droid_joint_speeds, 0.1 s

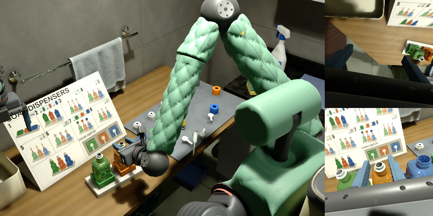R joints 142 -11 -114 128 -119 88 -36, 530 227 969, 96 2 -29, 2 -100 0, 41. L joints 137 75 -106 105 -71 115 -148, 598 557 1137, 0 0 -100, 0 -100 0, 110. Torso joints 461. Camera -268 643 1776, 64 -48 -59, -61 -80 -1

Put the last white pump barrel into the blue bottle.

[0.02, 0.02, 0.02, 0.00, 0.01, -0.01, -0.03, 0.63, 0.00, 0.00, 0.00, 0.00, 0.00, 0.00, 0.00, 0.00, 0.001]
